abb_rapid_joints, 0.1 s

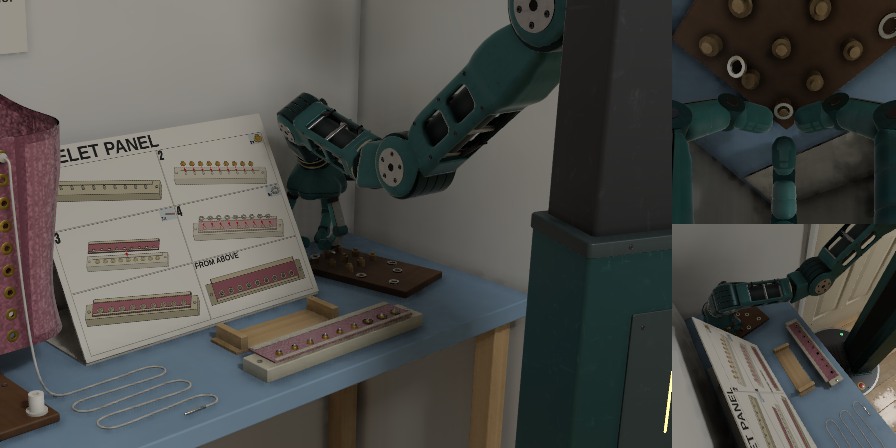R joints -16 39 61 -33 -77 -123, 620 93 788, 0 0 -100, -76 65 0, 19, tips 0 -18 136, 15 9 137, -15 9 136. Torso joints 617. Base. Camera -1028 729 1391, 88 -36 -30, -37 -93 3
MoveAbsJ [-15.9,39.0,61.0,-33.2,-77.4,-123.1], vmax, fine, tool0;
g_MoveTo 18.9;
Set_thumb [0.0,-18.1,136.2];
Set_index [15.3,8.8,136.5];
Set_middle [-15.2,8.8,136.2];
Set_torso [616.9];
Set_base [0.0,0.0,0.0];

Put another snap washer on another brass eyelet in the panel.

MoveAbsJ [-15.9,38.8,60.9,-33.1,-76.9,-123.0], vmax, fine, tool0;
g_MoveTo 18.8;
Set_index [15.5,8.6,136.0];
Set_middle [-14.7,8.9,135.8];
Set_base [-0.1,0.0,0.0];
